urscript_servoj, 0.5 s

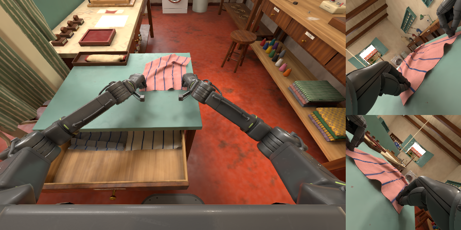R joints 45 26 -57 93 5 -50 51, 645 -59 813, 45 11 -89, 86 22 47, 0, tips 13 39 105, 21 41 105, 5 40 106, -9 36 47, -18 35 43. L joints 44 40 -56 97 14 -41 48, 642 145 812, 45 -12 -88, -85 24 -47, 0, tips 12 -38 103, 20 -39 105, 4 -40 106, -8 -36 47, -19 -35 43. Torso joints 625. Base. Head 0 54. Camera 126 1 1285, 58 0 -82, 0 -100 0
servoj([0.7935, 0.4623, -0.9910, 1.6273, 0.0914, -0.8790, 0.8910]) # right
rq_move(255) # right
set_thumb([0.013, 0.039, 0.105]) # right
set_index([0.021, 0.041, 0.105]) # right
set_middle([0.005, 0.040, 0.106]) # right
set_ring([-0.009, 0.036, 0.047]) # right
set_little([-0.018, 0.035, 0.043]) # right
servoj([0.7765, 0.6983, -0.9730, 1.6860, 0.2513, -0.7188, 0.8379]) # left
rq_move(255) # left
set_thumb([0.012, -0.038, 0.103]) # left
set_index([0.020, -0.039, 0.105]) # left
set_middle([0.004, -0.040, 0.106]) # left
set_ring([-0.008, -0.036, 0.047]) # left
set_little([-0.019, -0.035, 0.043]) # left
set_torso([0.625])
set_base([0.000, 0.000, 0.0000])
set_head([0.0003, 0.9504])

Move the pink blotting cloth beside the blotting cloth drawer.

servoj([0.7417, 0.5123, -0.9703, 1.7292, 0.0620, -0.9436, 0.9238]) # right
set_thumb([0.014, 0.051, 0.101]) # right
set_index([0.018, 0.034, 0.102]) # right
set_middle([0.004, 0.033, 0.103]) # right
servoj([0.7261, 0.6840, -0.9476, 1.7713, 0.1702, -0.8363, 0.9036]) # left
set_thumb([0.014, -0.045, 0.100]) # left
set_index([0.018, -0.034, 0.102]) # left
set_middle([0.005, -0.035, 0.103]) # left
set_ring([-0.009, -0.036, 0.047]) # left
set_little([-0.018, -0.035, 0.043]) # left
set_base([0.000, 0.000, -0.0002])
set_head([0.0024, 0.9499])
